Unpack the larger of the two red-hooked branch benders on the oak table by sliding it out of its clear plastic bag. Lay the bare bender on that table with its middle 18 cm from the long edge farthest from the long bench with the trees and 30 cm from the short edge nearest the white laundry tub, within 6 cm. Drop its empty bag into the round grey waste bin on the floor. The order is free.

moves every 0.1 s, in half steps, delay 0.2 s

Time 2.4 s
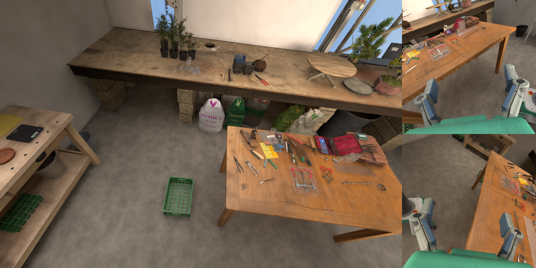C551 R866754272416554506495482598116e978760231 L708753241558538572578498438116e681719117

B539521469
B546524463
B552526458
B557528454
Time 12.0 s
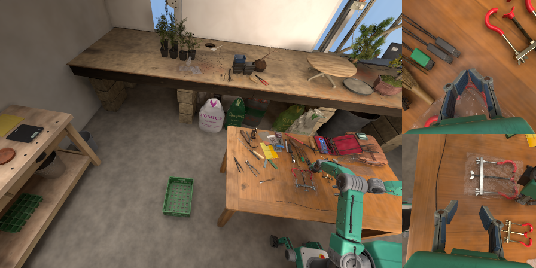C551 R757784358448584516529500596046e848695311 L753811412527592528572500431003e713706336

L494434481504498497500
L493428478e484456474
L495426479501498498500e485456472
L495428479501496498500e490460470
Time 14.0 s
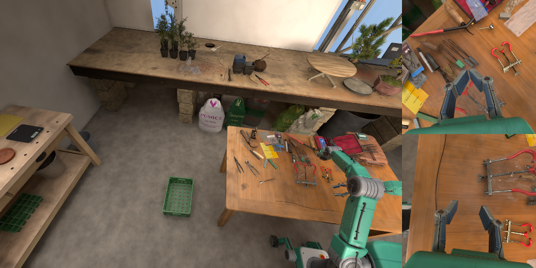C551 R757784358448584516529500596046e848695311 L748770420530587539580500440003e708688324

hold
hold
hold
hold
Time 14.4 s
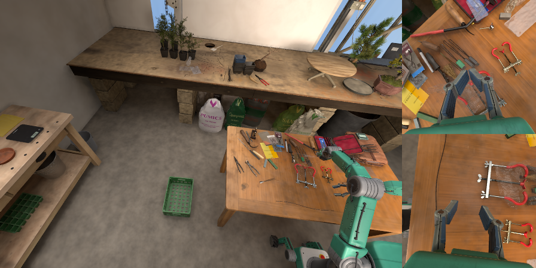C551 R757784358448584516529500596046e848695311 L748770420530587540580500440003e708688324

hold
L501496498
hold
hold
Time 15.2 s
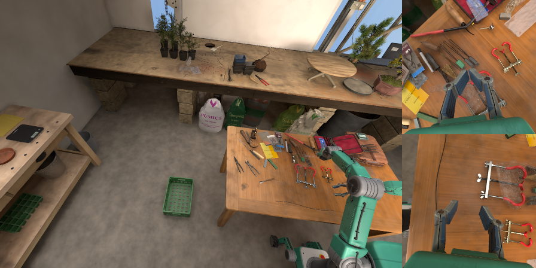C551 R757784358448584516529500596046e848695311 L748770421530587540580500440003e708688324

hold
hold
hold
hold
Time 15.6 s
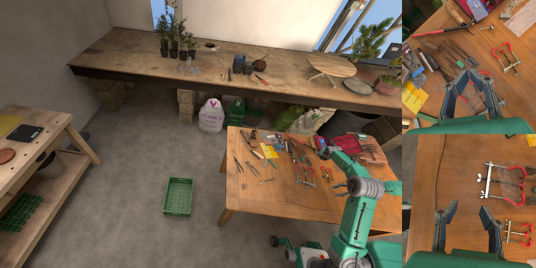C551 R757784358448584516529500596046e848695311 L748770420530587540580500440003e708688324

hold
hold
hold
hold
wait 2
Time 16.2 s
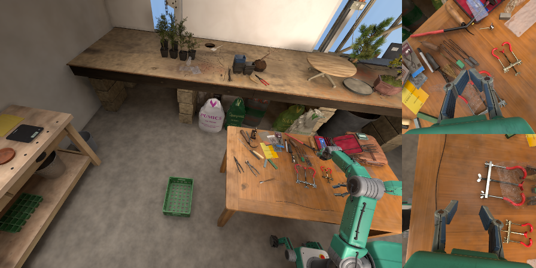C551 R757784358448584516529500596046e848695311 L748770420530587540580500440003e708688324

hold
R489508512500500496500
R477520528500500491494
R460534547500500487500
R451542560499498484490
R446548567500498482500
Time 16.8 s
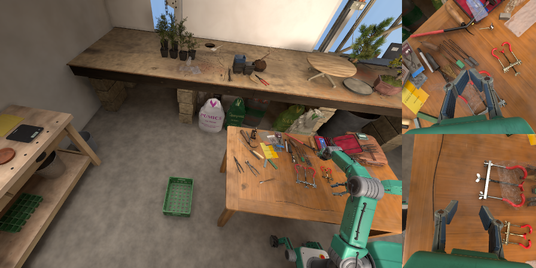C551 R755786361450585516529499596046e844697313 L748770420530587540580500440003e708688324

R448548563502498483489e421584540
R458546551503498486500e438582533
R470544536503500490500e457576527
R480544521
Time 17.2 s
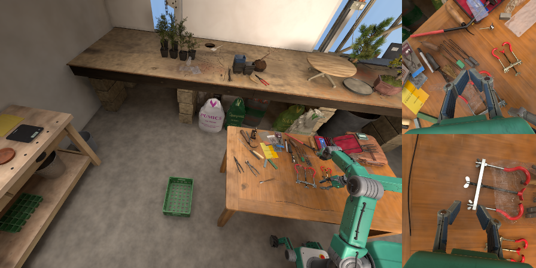C551 R743798375462591514527496596035e825715323 L747770421530587540580500440003e708688324

R488546510501500498500
R493542505
R495536502
R498520499
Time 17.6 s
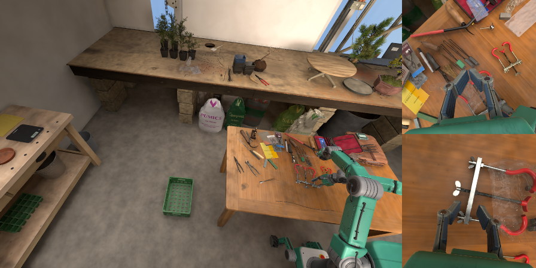C551 R739808380465593514527495596035e820725326 L747770420530587540580500440003e708688324

R501506498
hold
R501500498500500500465
hold
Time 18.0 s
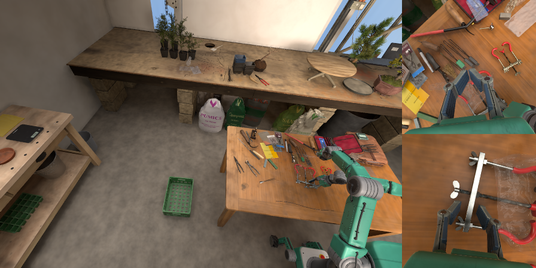C551 R738811380465593514527495596035e820727326 L748770420530587540580500440003e708688324

hold
hold
hold
hold
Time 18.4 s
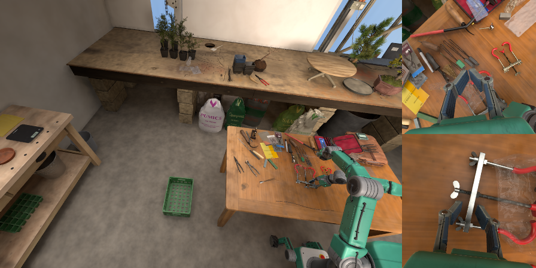C551 R738811380465593514527495596020e819727326 L748770420530587540580500440003e708688324

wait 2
R498488486500500500500 L501480507503498499500
R497476471497500501500 L497462519504496497500
R493464461495500502500 L497448523504496497500e493508510
R496460455495500502500 L495446522504496497500
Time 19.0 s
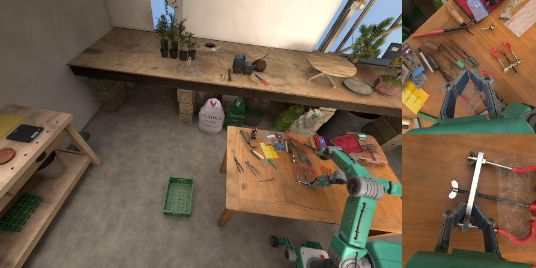C551 R738811380465593514527495596012e819726326 L747769421530586540580500440003e708688324

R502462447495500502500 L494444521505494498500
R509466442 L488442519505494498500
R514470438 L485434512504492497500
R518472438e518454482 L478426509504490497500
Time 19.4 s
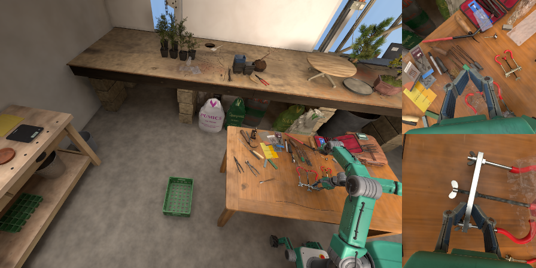C551 R737805371465593511527499596012e822719324 L746759427530585543582500443003e707688324

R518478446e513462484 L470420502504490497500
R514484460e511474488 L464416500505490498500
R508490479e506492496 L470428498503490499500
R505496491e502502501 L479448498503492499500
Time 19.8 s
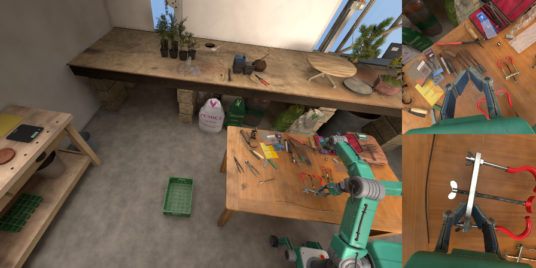C551 R740800359464593510527500596012e825708320 L741744429529583547585500448003e706685321

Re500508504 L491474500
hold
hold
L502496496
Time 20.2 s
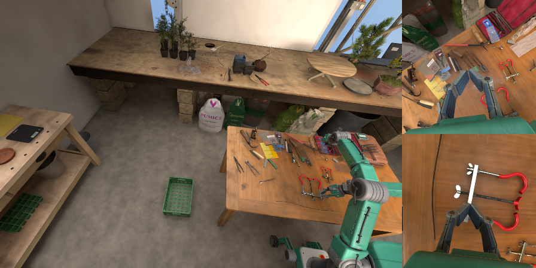C551 R740799356464593510527500596000e826706318 L736733430527582551588500453003e704682318

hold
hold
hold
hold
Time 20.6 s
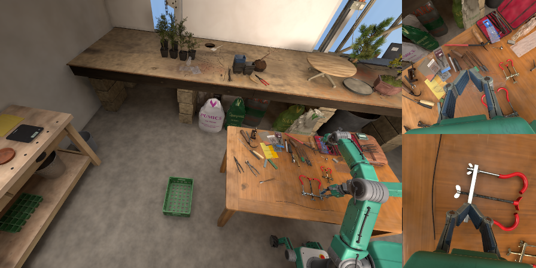C551 R740799357464593510527500596000e826706318 L736733430527582551588500453003e704682318

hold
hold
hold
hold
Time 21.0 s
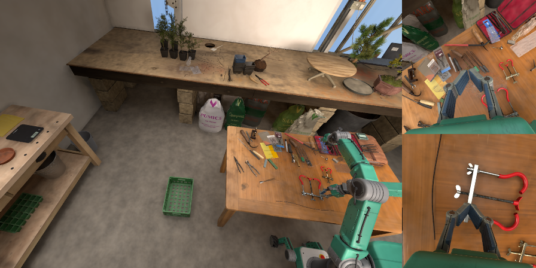C551 R740799357464593510527500596000e826706318 L736733430527582551588500453003e704682318

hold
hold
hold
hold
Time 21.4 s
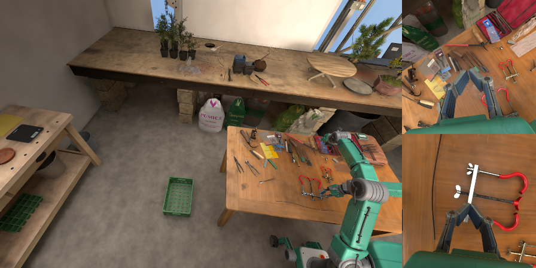C551 R740799357464593510527500596000e826706318 L736733430527582551588500453003e704682318

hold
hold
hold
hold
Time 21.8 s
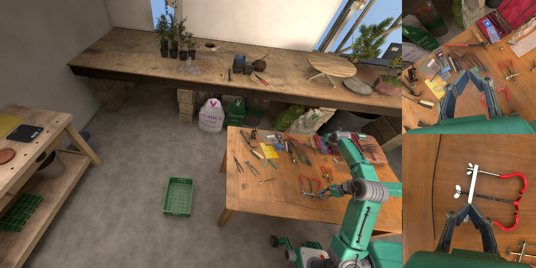C551 R740799357464593510527500596000e826706318 L736733430527582551588500453003e704682318

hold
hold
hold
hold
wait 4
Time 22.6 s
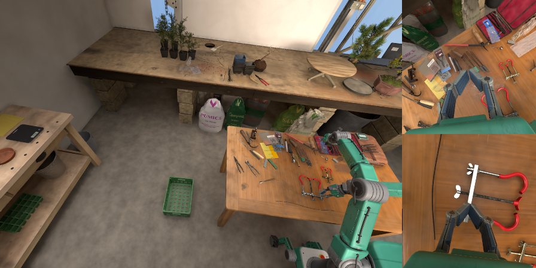C551 R740799357464593510527500596000e826706318 L736733430527582551588500453003e704682318

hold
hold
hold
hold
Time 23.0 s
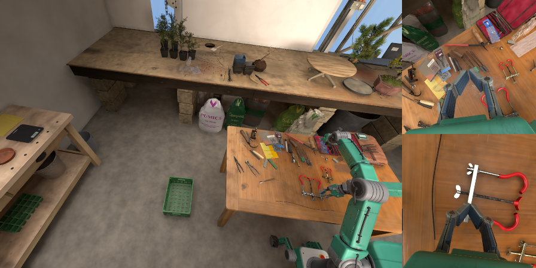C551 R740799357464593510527500596000e826706318 L736733430527582551588500453003e704682318

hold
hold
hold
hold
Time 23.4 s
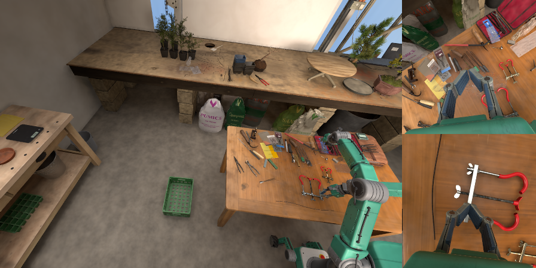C551 R740799357464593510527500596000e826706318 L736733430527582551588500453003e704682318

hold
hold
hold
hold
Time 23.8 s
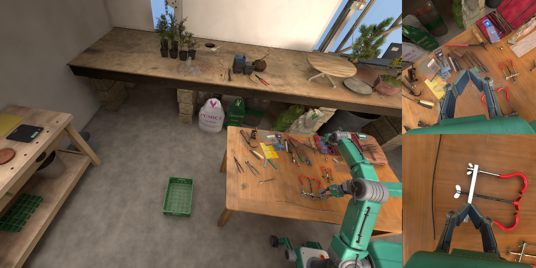C551 R740799357464593510527500596000e826706318 L736733430527582551588500453003e704682318

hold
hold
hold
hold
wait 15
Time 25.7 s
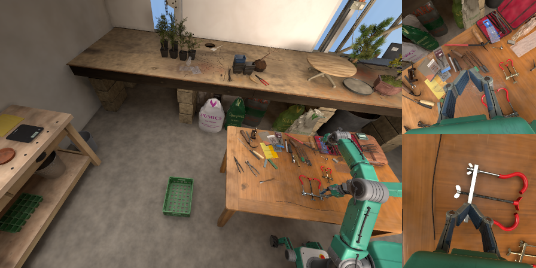C551 R740799357464593510527500596000e826706318 L736733430527582551588500453003e704682318

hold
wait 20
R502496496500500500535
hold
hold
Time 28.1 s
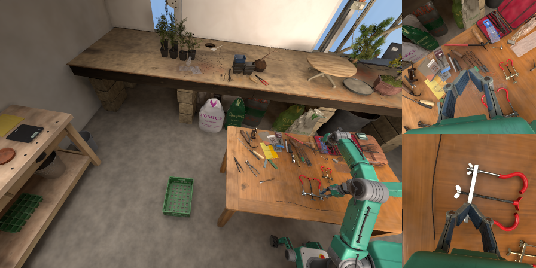C551 R740799357464593510527500596000e826706318 L736733430527582551588500453003e704682318

hold
hold
hold
R501506498
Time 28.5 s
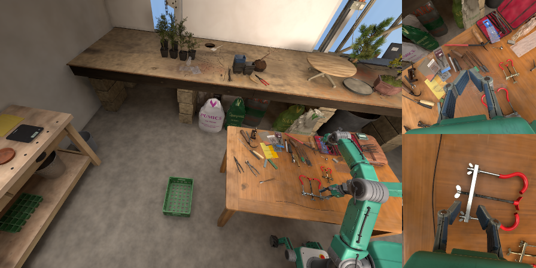C551 R740799356464593510527500596035e826706318 L736733430527582551588500453003e704682318

R501522498
R501538498500498500500
R503544499
R503542499
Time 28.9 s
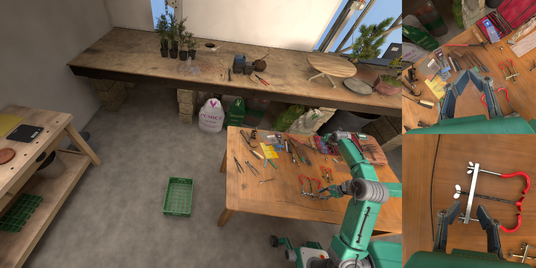C551 R740802356464593510527500596035e825707319 L736733430527582551588500453003e704682318

R503536499501498503500
R502526496
hold
hold
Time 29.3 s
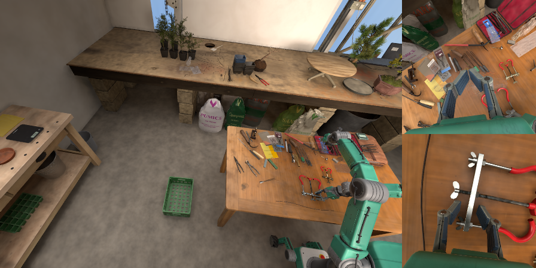C551 R740811357463593509525500597035e824713321 L736733430527582551588500453003e704682318

R502502496499500497490
R502502496499500497490
R502502496500500500490
hold
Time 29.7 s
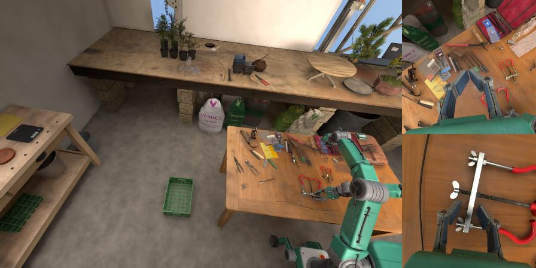C551 R740812357464593509525500597035e824713322 L736733430527582551588500453003e704682318

R502502496500500500474
hold
hold
hold
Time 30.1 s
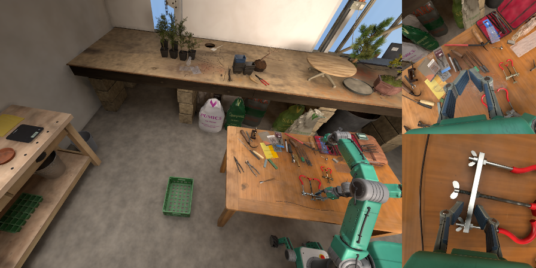C551 R740812357464593510525500597025e824713322 L736733430527582551588500453003e704682318

hold
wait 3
R513482497 L501496494
R525464495 L502496492500498500500
R535444493e538466488 L501496489
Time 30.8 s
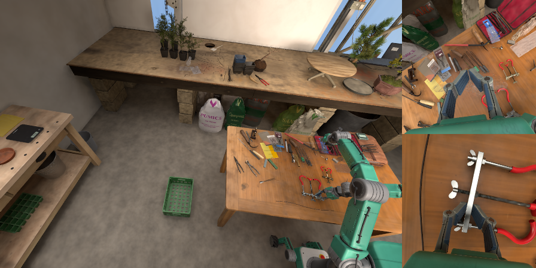C551 R740812357464593509525500597012e824714322 L736733430527582551588500453003e704682318

R545440491502498501500 L502496487499498502500
R561448491 L498496486499498502500
R578466488500496500500 L500496487
R595482486500494500500 L498498486500496500500
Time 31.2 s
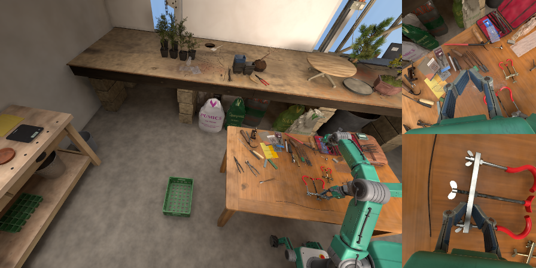C551 R747803356464593509525500597012e831707319 L735733428527582551589500454003e704681317

R606492482500492500500e595494486 L499496484
R610496482500492500500e599498483 L498496481497496501500
R610498482500492500500e600506479 L498496481497496501500
R612498483500492500500e600512475 L497496480499496502500
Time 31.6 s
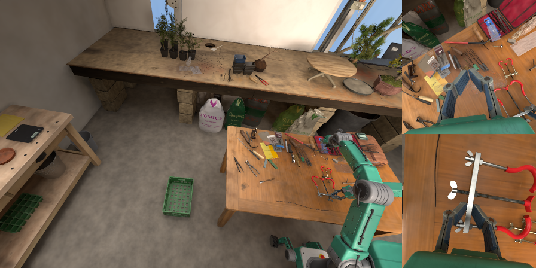C551 R765799353464593508521500598012e849703316 L735734426525582551590500455003e705679314

R610500482500490500500e601516469 L495498479499496502500e512496490
R610498482502492501500 L496496478497496501500e516496490
R607498483500492500500 L496496478497496501500e519496489
R609498484501492498500 L496496478497494501500
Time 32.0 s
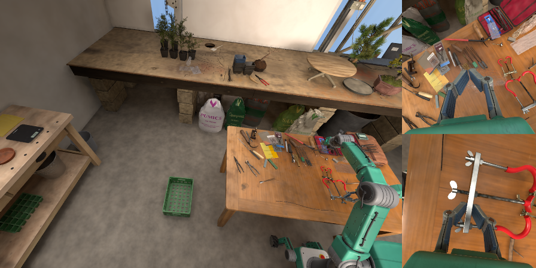C551 R791800349463593505514500599012e875705308 L734734422523583551591500458003e706677310

R607498483501492498500 L495496479
R607498483500492500500 L495496479499496502500
R607498483500492500500 L494498481499496502500
R609500484500492500500 L496498482
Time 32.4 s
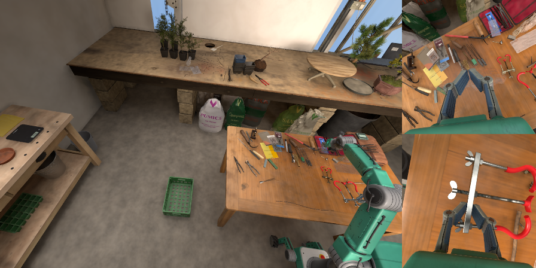C551 R811800346462593504509500600012e890708300 L733733419521584550592500461003e708675307

R607498483501492498500 L495498484498496499500
R607498483501492498500 L494496486
R607496485501492498500 L492498485498496499500
R606498487500492500500e543532439 L493498487
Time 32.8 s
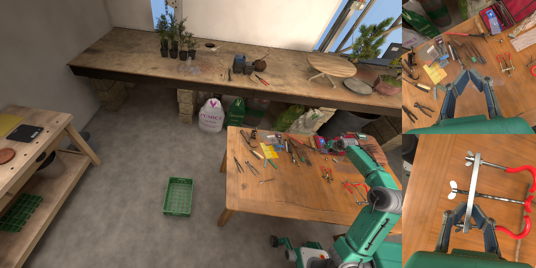C551 R834801343462592501503500600012e907716285 L733733415520584550593500463003e709673304

R599500486501492498500 L494498490500498500500
R585506487501494498500 L494498490499498502500
R564514490501494498500 L494496490
R539526493 L495498493500498500500
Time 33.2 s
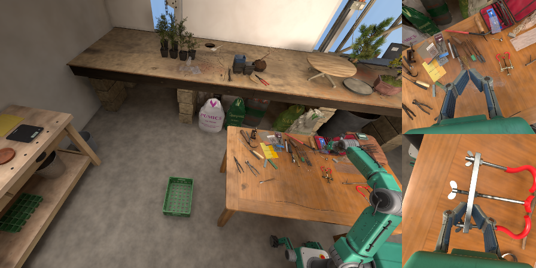C551 R856801340462592499497500600012e917723271 L732733413519585550594500465003e709673303

R520536497 L494498495
R507538499
R501532498
R499518497
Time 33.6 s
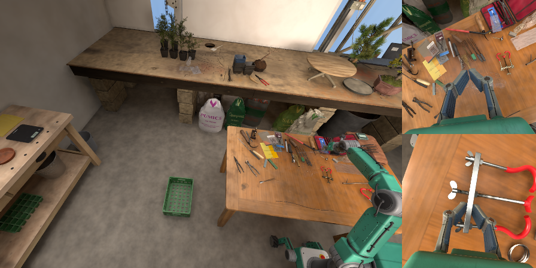C551 R866807338462593498494500600012e920728267 L732733412518585550594500466003e710672301

hold
R498500499
hold
hold
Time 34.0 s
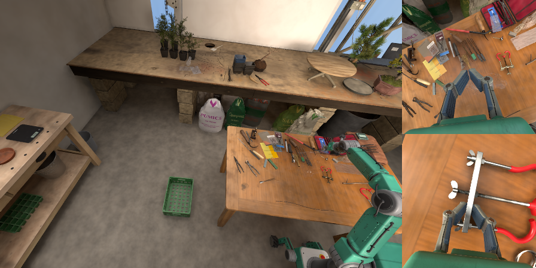C551 R866812338462593498494499600012e920729268 L731733412518585550594500466003e710672301

hold
hold
L496500498
hold
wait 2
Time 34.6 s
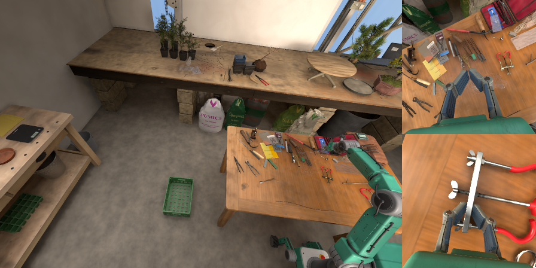C551 R866812338462593498494499600012e920729268 L731734412518585550594500466003e710672301

R498502499500500500523
hold
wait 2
L498496499
hold
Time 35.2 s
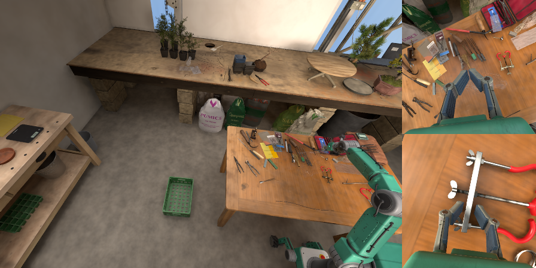C551 R866812338462593498494499600033e920729268 L731734412518585550594500466003e710672301

R500490496
R504470497
R503438499499502502505
R500410500499506502500
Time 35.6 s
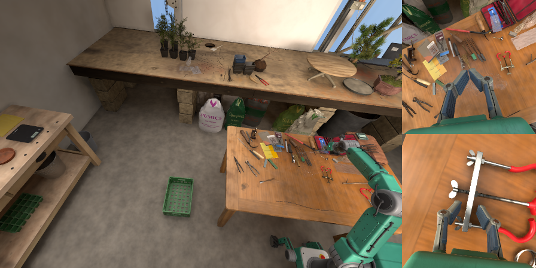C551 R866811338462593498494500600035e920729268 L731734412518585550594500466003e710672301

R484398501500514504511
R460396504501524507500
R444402505501530512505
R436402506502532514500
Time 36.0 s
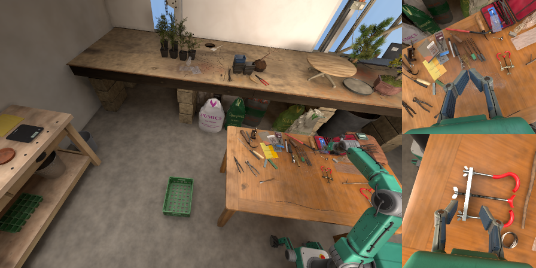C551 R865793339460592501501499600046e921726263 L731733412518585550594500466003e710672301

R437408504502534514505
R439412505503532513500
R448426505503526513500
R461444502502518510500
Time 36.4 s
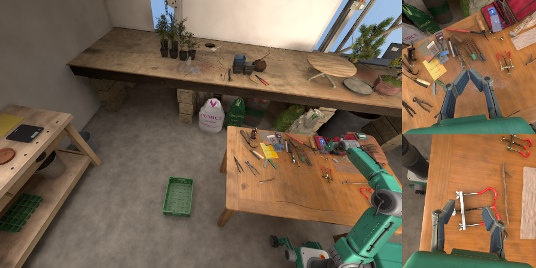C551 R851772340453587514528499596056e919718260 L731733412518585550594500466003e710672301

R478466500502512505500
R489484499
R496494498499502502503
hold
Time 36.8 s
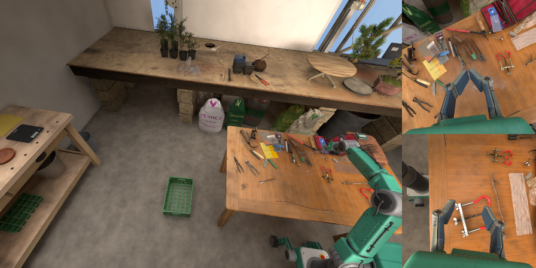C551 R846764341451585520537500593056e918715259 L731733412518585550594500466003e710672301

hold
hold
hold
hold
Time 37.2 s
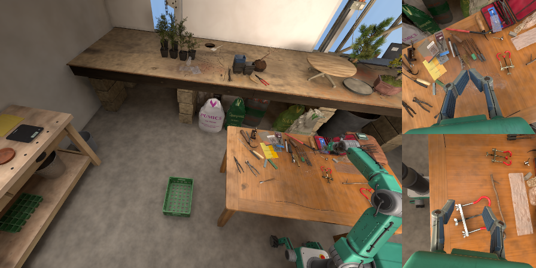C551 R846764341450585520537500593059e918715259 L731733412518585550594500466003e710672301

hold
hold
hold
R495498497
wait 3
B499502500
